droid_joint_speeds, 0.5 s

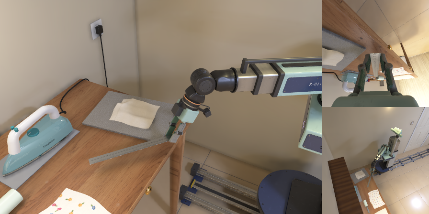R joints -36 92 47 47 8 -66 -17, 561 412 68, 29 37 -88, -78 62 0, 25. Torso joints 518. Base. Camera 257 1066 778, 37 -69 -63, -88 -47 0

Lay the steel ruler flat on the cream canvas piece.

[0.47, 0.00, 0.064, 0.064, 0.41, -0.34, -1.12, 0.91, 0.000, 0.000, 0.000, 0.000]
